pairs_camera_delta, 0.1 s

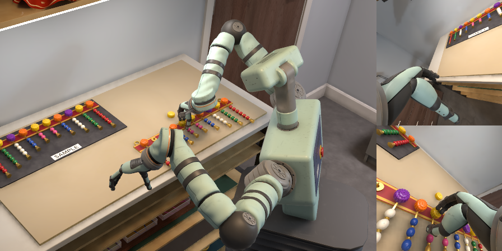R -14 -11 1943, -10 77 63, -40 -61 68, 38, tips 13 14 105, 18 65 105, 3 64 104. L -159 170 1471, -9 79 61, 100 6 6, 81, tips 13 10 103, 18 -89 104, 3 -90 105. Base. Camera 1227, 9 -79 -61

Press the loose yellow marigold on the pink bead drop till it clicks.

R: position x=+0 y=+5 z=+6 rotation rx=-1.3 ry=+0.7 rz=-0.9 grip=-1 thumb thumb_x=+0 thumb_y=-1 thumb_z=-1 index index_x=-1 index_y=-1 index_z=+1 middle middle_x=+1 middle_y=+1 middle_z=+2 | L: position x=-1 y=-1 z=+1 rotation rx=-0.1 ry=+0.0 rz=+0.0 | base forward=+0 left=+0 turn_left=+0.0
